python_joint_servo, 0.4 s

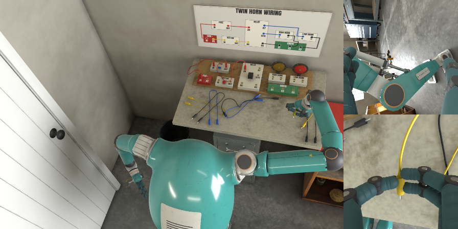R joints 142 112 -112 105 -66 68 -68, 492 -411 923, 26 27 -93, -6 -95 -30, 3, tips 0 -12 128, 12 8 130, -12 10 130. L joints 46 56 -112 53 -20 70 -1, 24 370 455, -68 -63 -38, 24 29 -93, 126, tips 0 75 145, 12 -74 147, -12 -74 147. Torso joints 362. Base. Camera -509 -291 2340, 50 29 -82, 29 -94 -16
right.servo_j([2.482, 1.958, -1.961, 1.838, -1.158, 1.193, -1.181])
right.gripper.move(0.003)
right.move_thumb(0.000, -0.012, 0.128)
right.move_index(0.012, 0.008, 0.130)
right.move_middle(-0.012, 0.010, 0.130)
left.servo_j([0.797, 0.975, -1.958, 0.924, -0.355, 1.214, -0.022])
left.gripper.move(0.126)
left.move_thumb(0.000, 0.075, 0.145)
left.move_index(0.012, -0.074, 0.147)
left.move_middle(-0.012, -0.074, 0.147)
torso.move(0.362)
base.move(0.000, 0.000, 0.000)

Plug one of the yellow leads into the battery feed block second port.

right.servo_j([2.586, 2.129, -2.046, 1.866, -0.989, 0.980, -1.664])
right.gripper.move(0.000)
right.move_thumb(0.000, 0.000, 0.121)
right.move_index(0.012, -0.002, 0.124)
right.move_middle(-0.012, -0.001, 0.124)
left.servo_j([0.796, 0.973, -1.957, 0.920, -0.355, 1.215, -0.022])
